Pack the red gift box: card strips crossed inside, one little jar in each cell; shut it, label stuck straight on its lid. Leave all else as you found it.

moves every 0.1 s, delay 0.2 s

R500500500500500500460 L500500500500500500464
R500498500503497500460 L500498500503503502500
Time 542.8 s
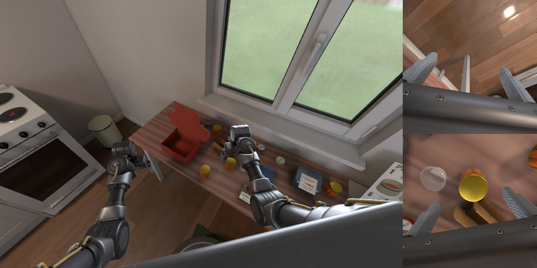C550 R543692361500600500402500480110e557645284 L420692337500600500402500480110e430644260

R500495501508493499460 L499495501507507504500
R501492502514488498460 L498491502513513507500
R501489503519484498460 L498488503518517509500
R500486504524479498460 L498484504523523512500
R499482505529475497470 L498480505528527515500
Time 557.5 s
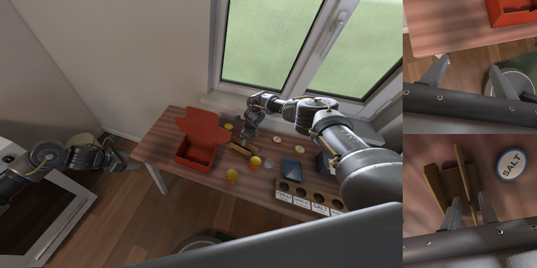C550 R562686382500600500558500582030e585588334 L422660337540582542572500431074e361605257

R500500500500500500470
hold
hold
hold
hold
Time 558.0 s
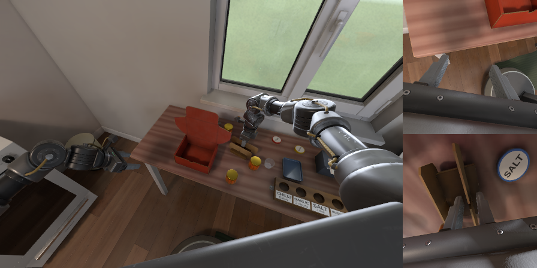C550 R562687382500600500558500582009e585588334 L422660337540582542572500431074e361605257

hold
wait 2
R500487500
R500474500
R500458500
R500453496
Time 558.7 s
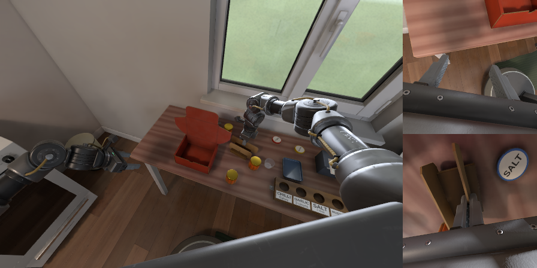C550 R561682382500600500558500582002e587585335 L422660337540582542572500431074e361605257

R499455482500498500500e529472497
R497463465500497500500e535470493
R495477449499495500500e534477490
R491487443499495501500e528482490
R480495446498495501500e510488497
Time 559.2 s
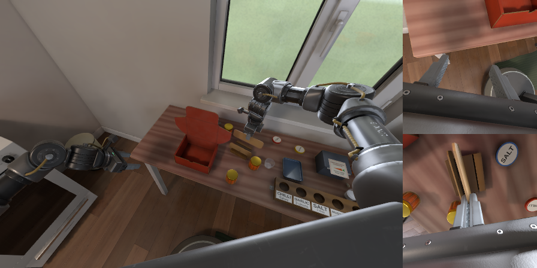C550 R560663371500600501555499584002e602572333 L422660337540582542572500431074e361605257

R467497455499494500500e492492505
R452498470499494500500e470491515
R444499484499494500500e456495519 L499501500
R439498495499495500500e448498519
R439498500500495500500e445503516
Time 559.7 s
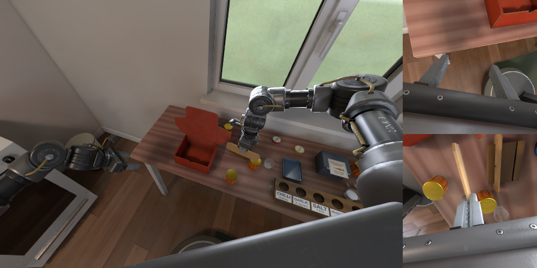C550 R543661352500600500546500589002e596567336 L422660337540582542572500431074e361605257

R441498502500495500500e444501513
R440499502500495501500e443499510
R440498502500495501500e441492507
R441499504501495500500e440492503
R445501514501496500500
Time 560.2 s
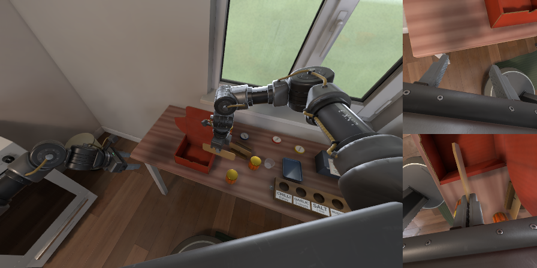C550 R514661352500600499539501592002e568567342 L422660337540582542572500431074e361605257

R452506524
R465509528500499500500
R477510525
R489506516
R497502507501500501500
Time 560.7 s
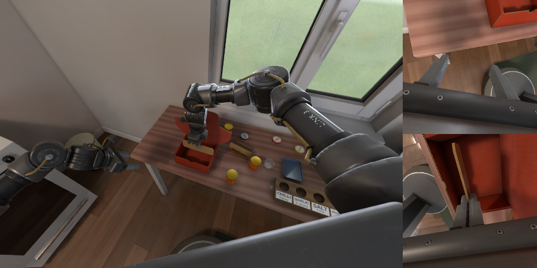C550 R493663361500600499535501594002e543568339 L422660337540582542572500431074e362605257

R501500501
hold
hold
hold
R502511504
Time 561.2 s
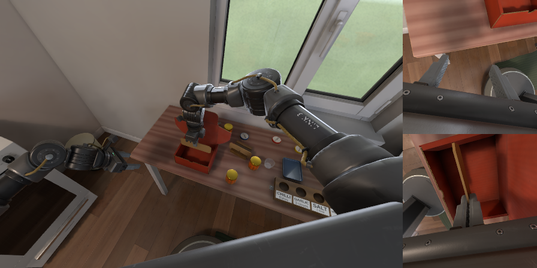C550 R491664363499600500535500594002e541568339 L422660337540582542572500431074e361605257

R503522507
R503531506
R500532504500500500500
R500535501
R500534500
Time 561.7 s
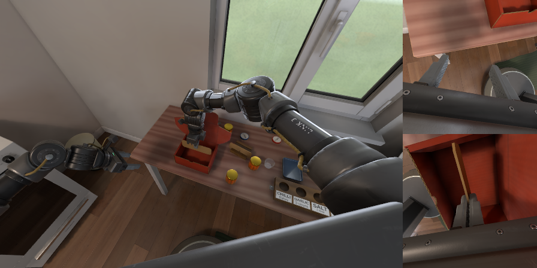C550 R492674365500600499535501594002e538575337 L422660337540582542572500431074e361605257

R500528499
R500520500
R500513500
R501509500
R500505500
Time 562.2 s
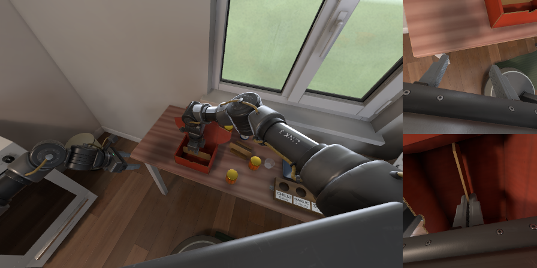C550 R492687365500600499535501594002e533585333 L422660337540582542572500431074e361605257

hold
hold
hold
R500502500500500500514
hold
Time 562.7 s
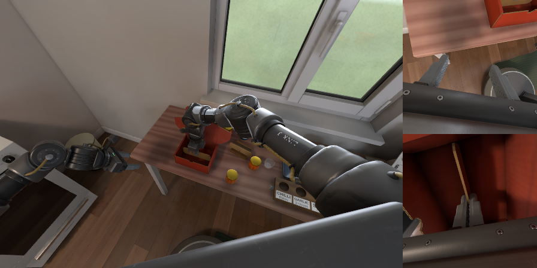C550 R492687366500600500535500594002e532585333 L422660337540582542572500431074e361605257

hold
hold
R500497500
R500485500
R500471499
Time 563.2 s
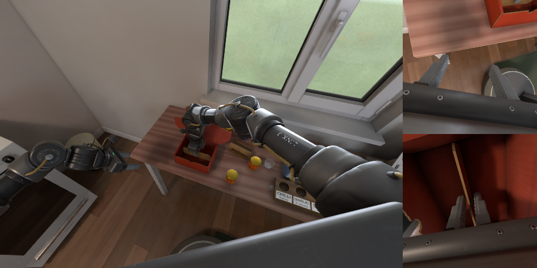C550 R492688365500600500535500594016e532585333 L422660337540582542572500431074e361605257

R499459496
R500455490500500500514
R509458482500501501500
R522466477501503502500
R538479476501504503500
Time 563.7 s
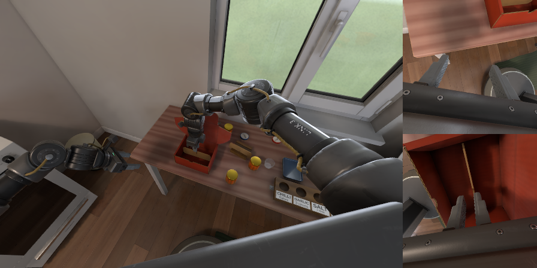C550 R493670362499600501535500594024e542572339 L422660337540582542572500431074e362605257

R548490478501504504500
R555497479501504504500
R554497479501505504500
R554497479501505504500e566496491
R553496479501505504500
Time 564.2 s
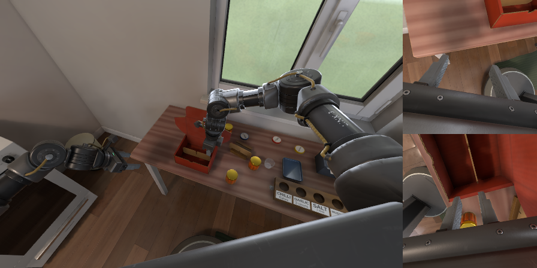C550 R515664351493600504542499591030e574569341 L422660337540582542572500431074e361605257

R554497482502505504500
R554497488502505505500
R553499502502505505500
R549500518502506505500
R539502535503506505500
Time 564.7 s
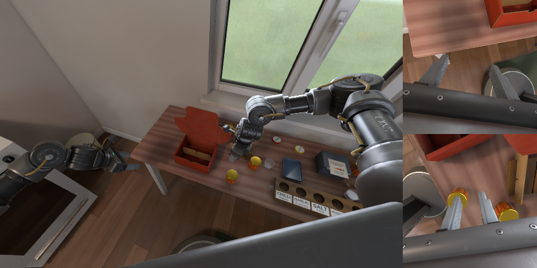C550 R541662345486599508550500587030e606568331 L422660337540582542572500431074e361605257

R529503546503505504500
R521509551503504504500
R517516548502504503500e497506501
R512525531502503502500e493511503
R505529515
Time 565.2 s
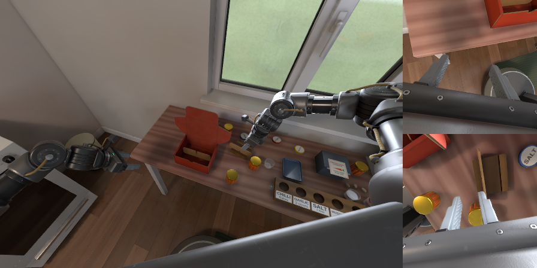C550 R556665366480597513557500582030e615569326 L422660337540582542572500431074e361605257

R501522503
hold
hold
R499500499500500500500
hold
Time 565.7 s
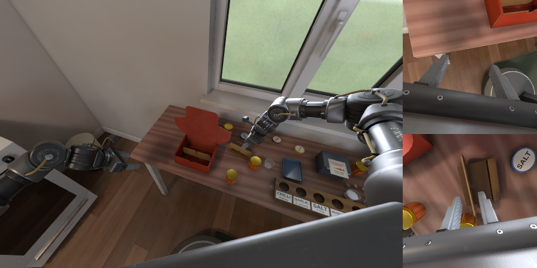C550 R557673370479597515558500582030e613573327 L422660337540582542572500431074e361605257

R500505500
R500514500
R500522499
R500525499
R500523500
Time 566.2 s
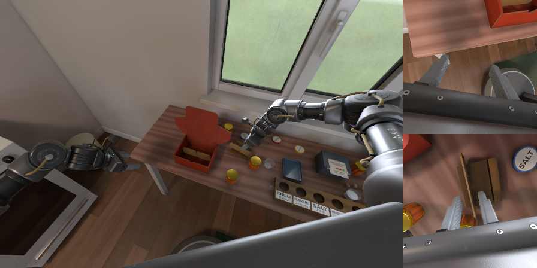C550 R557677370479597515558500582030e612575327 L422660337540582542572500431074e361605257

R500521500
R499515500
hold
R500501500
R501500500
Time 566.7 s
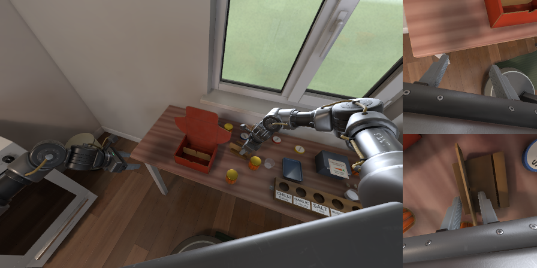C550 R557687370479597515558500582030e608582327 L422660337540582542572500431074e361605257

R501500500500500500470
hold
hold
hold
hold
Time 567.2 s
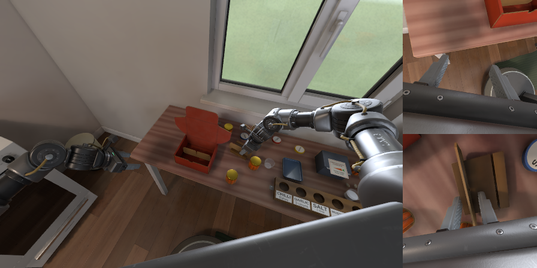C550 R557687370479597515558500582022e609582327 L422660337540582542572500431074e361605257

hold
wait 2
R500488500
R500474500
R499459500
R498453496500501500500
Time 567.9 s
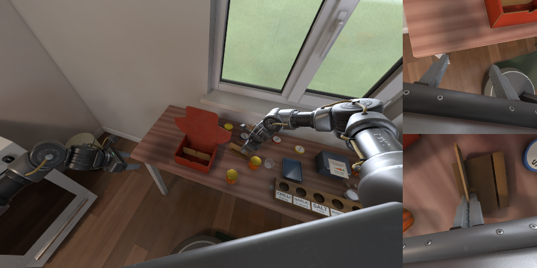C550 R557686369479597515558500582002e609581327 L422660337540582542572500431074e361605257

R494454485500507500500
R489461471499515500500
R484476457499522500500e507489497
R480486452500525500500
R475495456500526500500
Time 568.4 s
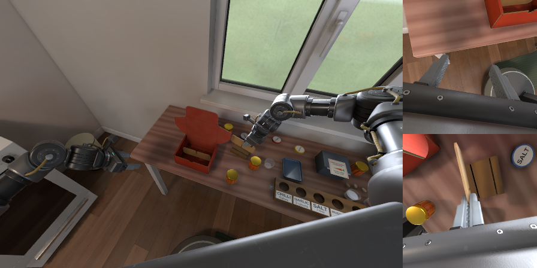C550 R555664362481597518568500573002e617569324 L422660337540582542572500431074e361605257

R470496465500527500500
R463497479499528500500
R457498489499528500500
R451498501500528500500e429497530
R447498509500528500500e419486527
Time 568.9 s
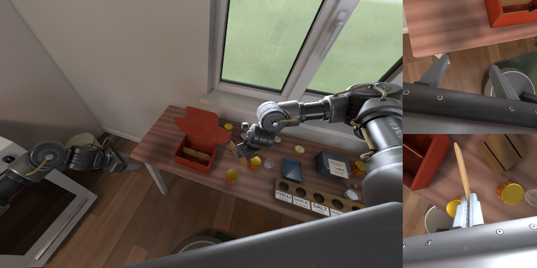C550 R540661345490597524593500536002e600571333 L422660337540582542572500431074e361605257

R446497514500528500500e416478521
R446498515500528500500e420482513
R446498516500528500500e422485505
R447499517500526500500e429491499
R449502523500520500500
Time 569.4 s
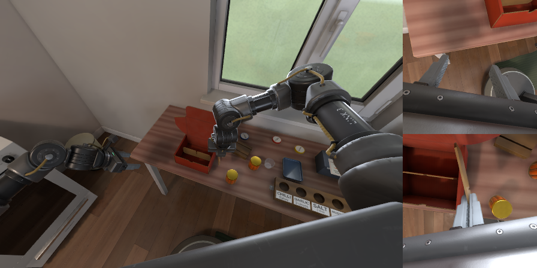C550 R515660350502597525599500489002e561564342 L422660337540582542572500431074e362605257

R453507527500513500500
R465515524
R478519517
R491515509
R499507504501500501500
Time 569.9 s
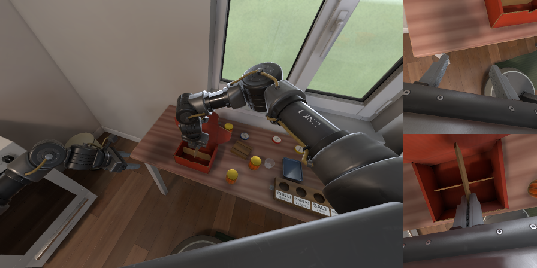C550 R494662360509597523594499465002e539566339 L422660337540582542572500431074e362605257

R502501501
hold
hold
R500508500
R500516499500499499500
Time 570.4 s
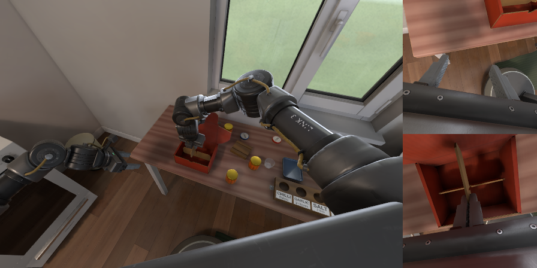C550 R491666362509597524594501465002e536569338 L422660337540582542572500431074e361605257

R501520499
R501516500
R500514500
R500513499
R500513500
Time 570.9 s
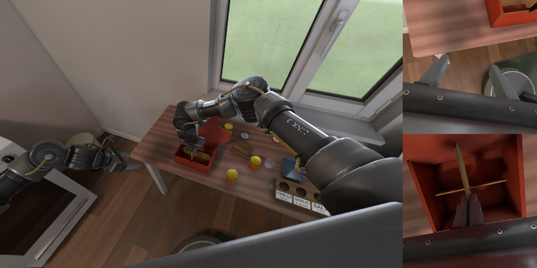C550 R491673362509597524594500465002e535574336 L422660337540582542572500431074e361605257

R500513500
R500516499
R500517499
R500520500
R500521500
